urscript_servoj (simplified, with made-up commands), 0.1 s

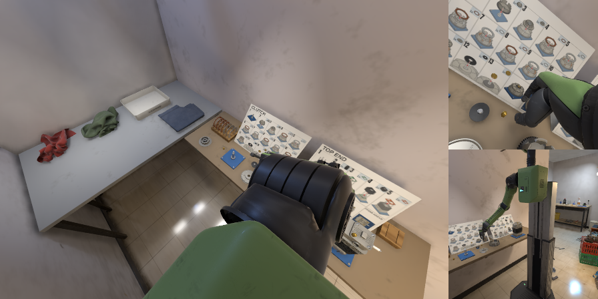R joints -27 44 76 -57 111, 204 -589 87, 1 -7 -100, -5 -100 7, 17, tips 15 24 124, 15 69 125, 6 43 74, -10 41 66. Torso joints 926. Base. Head -49 54. Camera 98 -55 892, 38 -44 -81, -75 -66 0
servoj([-0.4740, 0.7645, 1.3345, -1.0030, 1.9355])
rq_move(209)
set_thumb([0.015, 0.024, 0.124])
set_index([0.015, 0.069, 0.125])
set_middle([0.006, 0.043, 0.074])
set_ring([-0.010, 0.041, 0.066])
set_torso([0.926])
set_base([0.000, 0.000, 0.0000])
set_head([-0.8496, 0.9495])

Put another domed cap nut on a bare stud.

servoj([-0.4703, 0.7647, 1.3300, -1.0005, 1.9309])
set_middle([0.006, 0.044, 0.074])
set_base([0.000, 0.000, 0.0002])
set_head([-0.8480, 0.9496])
